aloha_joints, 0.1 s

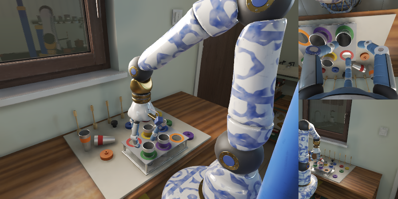R joints -3 -3 13 130 1 52 -40, 347 86 128, 0 0 -100, 56 83 0, 55, tips 0 -36 146, 31 18 146, -31 18 147. Torso joints 430. Base. Camera -76 410 522, 69 -59 -42, -65 -76 0
[-0.057, -0.046, 0.228, 2.274, 0.013, 0.912, -0.705, 0.39, 0.000, -0.036, 0.146, 0.031, 0.018, 0.146, -0.031, 0.018, 0.147, 0.430, 0.000, 0.000, 0.000]

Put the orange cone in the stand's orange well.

[-0.085, 0.083, 0.253, 2.102, -0.020, 0.967, -0.651, 0.39, 0.000, -0.035, 0.146, 0.031, 0.018, 0.146, -0.031, 0.018, 0.147, 0.430, 0.000, 0.000, 0.000]
